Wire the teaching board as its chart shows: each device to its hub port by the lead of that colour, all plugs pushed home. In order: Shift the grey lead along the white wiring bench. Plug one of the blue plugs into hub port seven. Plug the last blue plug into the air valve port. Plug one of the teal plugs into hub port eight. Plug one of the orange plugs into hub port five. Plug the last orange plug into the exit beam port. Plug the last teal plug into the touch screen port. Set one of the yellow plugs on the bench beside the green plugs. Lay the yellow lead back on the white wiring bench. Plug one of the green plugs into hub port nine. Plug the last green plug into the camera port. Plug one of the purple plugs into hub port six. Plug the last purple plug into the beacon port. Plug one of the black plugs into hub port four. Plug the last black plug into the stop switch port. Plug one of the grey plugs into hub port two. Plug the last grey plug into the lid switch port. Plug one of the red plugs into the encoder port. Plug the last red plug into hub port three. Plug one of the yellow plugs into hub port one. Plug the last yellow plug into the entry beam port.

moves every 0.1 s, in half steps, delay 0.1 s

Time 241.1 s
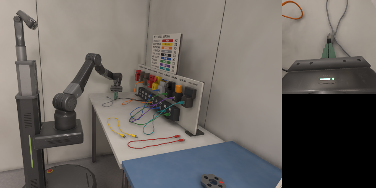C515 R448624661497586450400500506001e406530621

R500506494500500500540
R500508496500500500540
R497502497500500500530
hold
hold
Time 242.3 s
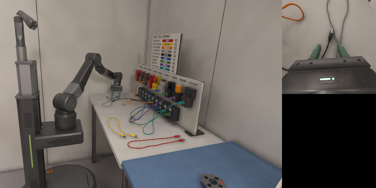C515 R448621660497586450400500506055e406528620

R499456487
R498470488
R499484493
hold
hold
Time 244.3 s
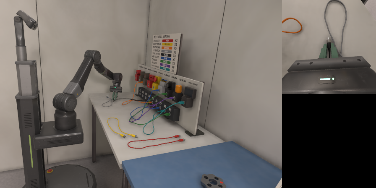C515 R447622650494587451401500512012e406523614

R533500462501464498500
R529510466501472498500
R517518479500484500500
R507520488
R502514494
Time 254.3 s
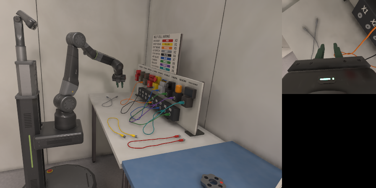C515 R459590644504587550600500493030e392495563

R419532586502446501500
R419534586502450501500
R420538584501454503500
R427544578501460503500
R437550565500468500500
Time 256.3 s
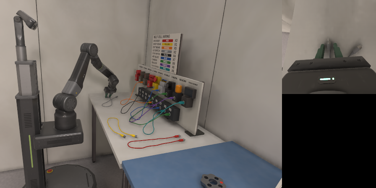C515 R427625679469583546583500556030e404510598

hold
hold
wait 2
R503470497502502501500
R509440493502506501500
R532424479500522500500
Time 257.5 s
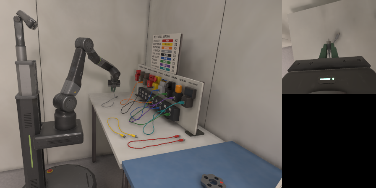C515 R444605670490583555599501517012e399501581

R590482450499576497500
R591488451498576499500
R593492454501574498500
R594500456501574498500
R598510462501572498500
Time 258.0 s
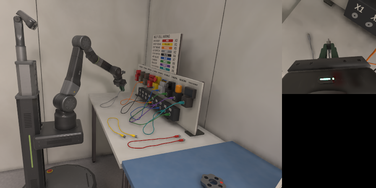C515 R472600655532583546582500443012e398499576

R604518469501568498500
R604526484501560498500
R597532496499548497500
R576532505499530497500
R551526508500514500500
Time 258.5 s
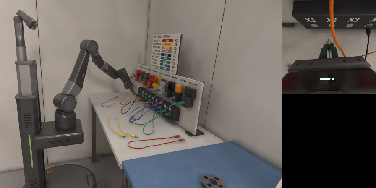C515 R496605650551583524543500410012e409506586

R526514506500504500500
hold
hold
hold
R501500498
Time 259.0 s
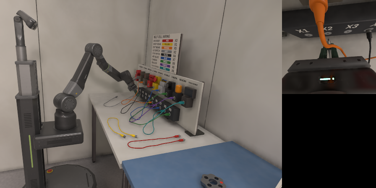C515 R503609652552583521537500407012e414510591

R510500502
R519500508
R520500508
R517498505
R516496504
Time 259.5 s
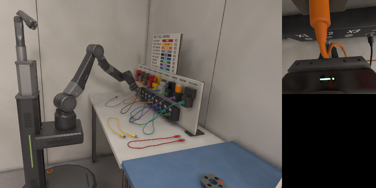C515 R508609654552583521537500407012e417512592

R516498504
R519498506
R520498508
R519498508
hold
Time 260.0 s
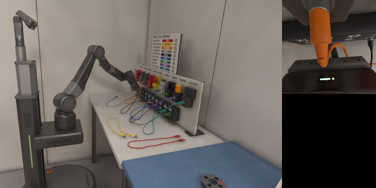C515 R510609654553583521537500407012e418513594

R504498502
R498498499
R497498497
R499498497
hold
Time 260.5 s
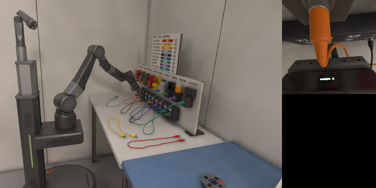C515 R510609654553582521537500407012e418513593

hold
R499498497501500503518
hold
hold
hold
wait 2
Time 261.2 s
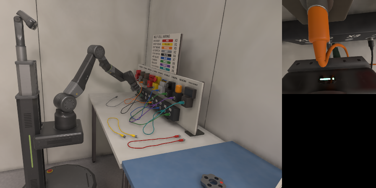C515 R510609654553582522537500407030e418513593

hold
hold
R480476492
R454454485
R422444485499500502500
R398450495499498502500
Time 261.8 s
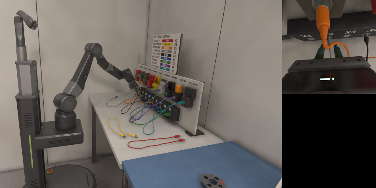C515 R501602652553582522537500407030e410507588

R384470524499490502500
R383490554498478504500
R393506571496460505500
R402514576496442505500
R407518579496432505500
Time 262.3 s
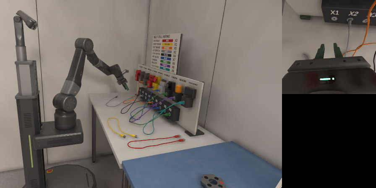C515 R474599664545584531558499418030e398502585

R410520578495430507500
R415526575496434505500
R423532568497442503500
R444540548497458503500
R467542528497472503500
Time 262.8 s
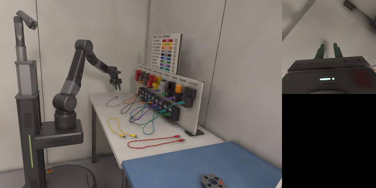C515 R450607685517587546594499466030e396506594

R485528511499486502500
hold
hold
hold
R501520498
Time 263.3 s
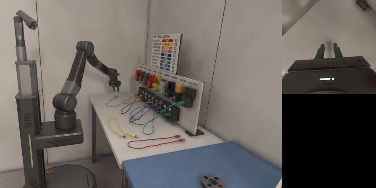C515 R448611687514587547596500472030e397507596

R501542498503500499500
R501550498
R499546497
R499536497
R499526497500500500470
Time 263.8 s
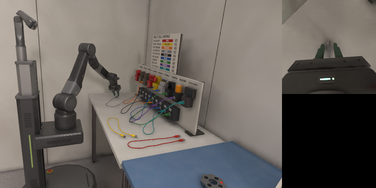C515 R448622687514587548596500472030e399510601

hold
R499500497
hold
hold
hold
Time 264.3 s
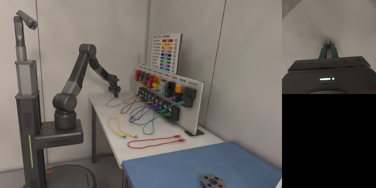C515 R448625687514587548596500472012e400512603

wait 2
R500470494
R505440487500502500500
R516418461500508500500
R527414435500512500500
R536418413502518501500
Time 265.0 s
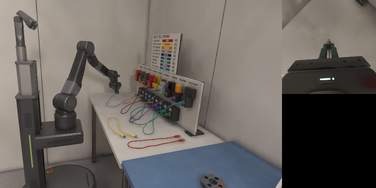C515 R451612681516587547595500468012e398507595

R542428398500522500500
R544432393498524499500
R545436391498528499500
R546438389500530500500
R546440389500530500500
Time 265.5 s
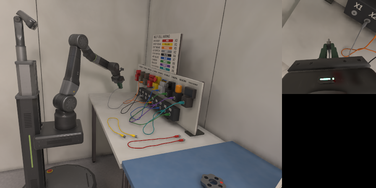C515 R464591650527586542584501445012e391495568

R546438389498532499500
R546440389498532499500
R547440390499532497500
R547440392498532499500
R541444400500528500500
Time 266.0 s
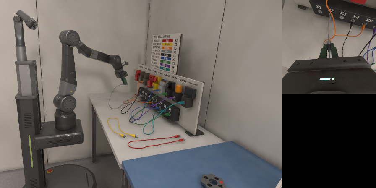C515 R476574620538586532564500423012e382492551

R539454416500524500500
R543476457498520499500
R554500500498518499500
R571520542498518499500
R585532567500520500500
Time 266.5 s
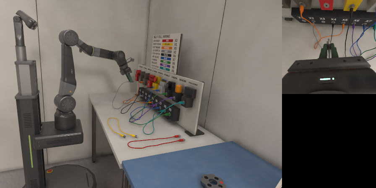C515 R491570613544587524548500412012e388493555

R592534570501518498500
R590528559501514498500
R575518539501510498500
R553510524
R526502511
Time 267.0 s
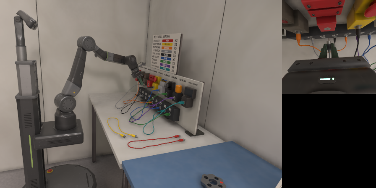C515 R511577626546587518537499407012e406499570

R507500503
hold
hold
R509498504502500501500
R520498508
R520498508
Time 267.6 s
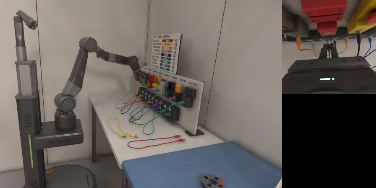C515 R514577628547586519538500407012e409501573

R516498504
R516498504
R516498504
R519498506
R521500506
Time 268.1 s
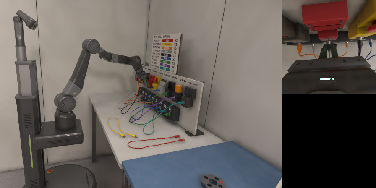C515 R519577630546587519538500407012e413503575

R519500506
hold
R506500502
R500500500
R499500497
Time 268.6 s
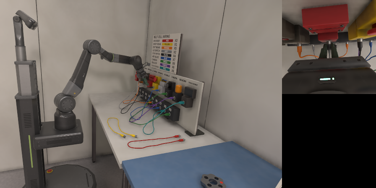C515 R520577630546587519538500407012e414504576

hold
hold
R501500498500502500518
hold
hold
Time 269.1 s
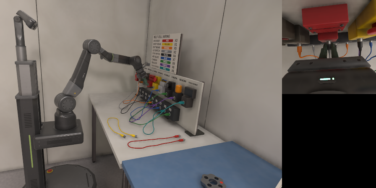C515 R520577630546587519537500407012e414504576

hold
hold
hold
R496496498
hold
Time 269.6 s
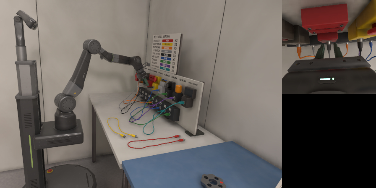C515 R520577630546587519537500407030e414504576

hold
hold
R479480489
R453462477
R426460459
R412472440
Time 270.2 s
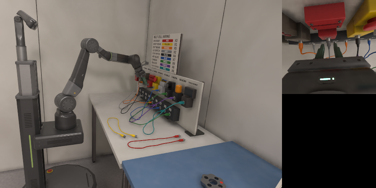C515 R515573628547586519537500407030e409501573

R413482417
R426490396
R454496380
R480500369
R505502366
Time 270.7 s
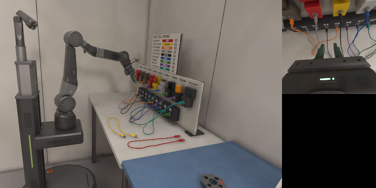C515 R495568604547586519537501407030e388493554

R520502366
R532502368499502502500
R538502371
R544504371498502499500
R546506372
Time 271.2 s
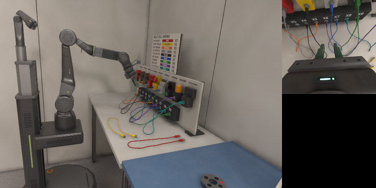C515 R501569568546586520537501407030e385492548

R549504371498502499500
R549504371
R550504373
R549504375498502499500
R549506375
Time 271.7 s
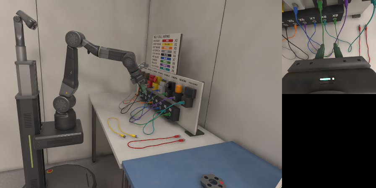C515 R514570533547586519536501407030e399495543

R550506378500502500500
R556510380
R559514384498502499500
R564522390
R573532400498502499500
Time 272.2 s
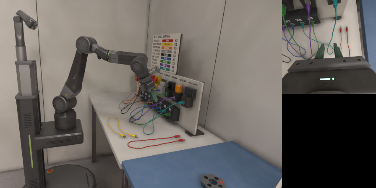C515 R529573499547587518535501406030e421503531

R585548418
R593560441
R596574466
R594584487499502497500
R583588504
